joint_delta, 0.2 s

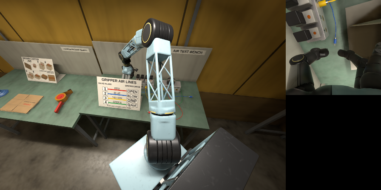R joints 38 46 28 90 -32 52 -115, 751 -273 984, -2 -9 -100, -47 88 -7, 25, tips 0 -25 158, 30 125 157, 0 23 160, -30 125 157. Torso joints 560. Base. Camera 1 155 1709, 52 -41 -75, -62 -78 0

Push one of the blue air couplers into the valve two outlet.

R481545502454498551466501t500500500i500499500m500500500 B500500500
